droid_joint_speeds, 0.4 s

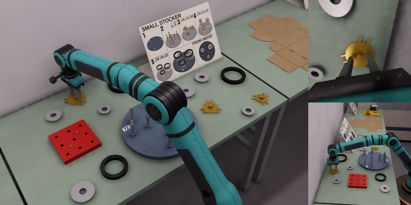R joints -35 33 68 0 79 90, 809 522 827, 0 0 -100, 82 57 0, 39. Camera -428 429 1899, 70 -16 -69, -24 -97 -2

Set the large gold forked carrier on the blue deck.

[0.00, 0.00, 0.01, 0.00, -0.01, 0.00, 1.00]
